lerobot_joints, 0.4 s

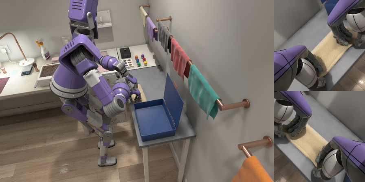R joints 52 40 -83 119 8 -70 71, 318 -56 738, -15 0 -99, 95 26 -15, 16, tips 15 32 124, 21 62 125, 4 63 125, -13 63 122. L joints 18 28 -42 120 3 -72 37, 318 71 737, -16 0 -99, -96 25 16, 17, tips 15 -31 124, 21 -62 125, 4 -63 125, -13 -63 121. Torso joints 460. Base. Camera 232 -1137 1757, 8 75 -65, 99 -16 -6
{"right_j1.pos": 51.9, "right_j2.pos": 40.5, "right_j3.pos": -83.4, "right_j4.pos": 118.9, "right_j5.pos": 7.7, "right_j6.pos": -69.7, "right_j7.pos": 71.1, "right_grip.pos": 17, "right_thumb_x.pos": 14.8, "right_thumb_y.pos": 31.5, "right_thumb_z.pos": 124.4, "right_index_x.pos": 20.8, "right_index_y.pos": 62.3, "right_index_z.pos": 125.5, "right_middle_x.pos": 4.2, "right_middle_y.pos": 63.3, "right_middle_z.pos": 125.4, "right_ring_x.pos": -12.5, "right_ring_y.pos": 63.0, "right_ring_z.pos": 121.8, "left_j1.pos": 18.3, "left_j2.pos": 28.2, "left_j3.pos": -42.1, "left_j4.pos": 119.5, "left_j5.pos": 3.0, "left_j6.pos": -72.1, "left_j7.pos": 36.6, "left_grip.pos": 17, "left_thumb_x.pos": 15.1, "left_thumb_y.pos": -31.1, "left_thumb_z.pos": 124.1, "left_index_x.pos": 20.8, "left_index_y.pos": -62.4, "left_index_z.pos": 124.9, "left_middle_x.pos": 4.1, "left_middle_y.pos": -63.0, "left_middle_z.pos": 124.8, "left_ring_x.pos": -12.5, "left_ring_y.pos": -62.9, "left_ring_z.pos": 121.4, "t1.pos": 459.6, "forward.pos": 0.0, "left.pos": 0.0, "turn_left.pos": 0.0}

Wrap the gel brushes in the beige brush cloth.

{"right_j1.pos": 51.1, "right_j2.pos": 41.0, "right_j3.pos": -83.6, "right_j4.pos": 120.8, "right_j5.pos": 7.5, "right_j6.pos": -71.3, "right_j7.pos": 71.4, "right_grip.pos": 17, "right_thumb_x.pos": 14.7, "right_thumb_y.pos": 31.7, "right_thumb_z.pos": 124.4, "right_index_x.pos": 20.7, "right_index_y.pos": 62.3, "right_index_z.pos": 125.5, "right_middle_x.pos": 4.1, "right_middle_y.pos": 63.2, "right_middle_z.pos": 126.5, "right_ring_x.pos": -12.5, "right_ring_y.pos": 63.1, "right_ring_z.pos": 121.8, "left_j1.pos": 17.1, "left_j2.pos": 28.6, "left_j3.pos": -42.2, "left_j4.pos": 121.2, "left_j5.pos": 3.1, "left_j6.pos": -73.2, "left_j7.pos": 36.9, "left_grip.pos": 18, "left_thumb_x.pos": 15.1, "left_thumb_y.pos": -31.2, "left_thumb_z.pos": 124.1, "left_index_x.pos": 20.7, "left_index_y.pos": -62.1, "left_index_z.pos": 125.9, "left_middle_x.pos": 4.1, "left_middle_y.pos": -63.4, "left_middle_z.pos": 125.1, "left_ring_x.pos": -12.5, "left_ring_y.pos": -62.4, "left_ring_z.pos": 121.2, "t1.pos": 459.4, "forward.pos": 0.0, "left.pos": -0.1, "turn_left.pos": 0.0}
